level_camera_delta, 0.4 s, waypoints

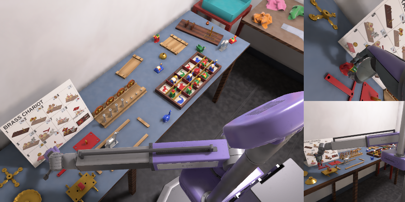R -440 1355 540, 11 98 13, -78 0 63, 22, tips 15 27 122, 24 65 123, 6 65 123, -9 31 78, -18 32 70. Base. Camera 1405, 4 82 57, 100 -5 0

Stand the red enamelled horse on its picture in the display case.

R500500500500500500481t502520493i499493498m500492497r500499496l501499496 B500500500
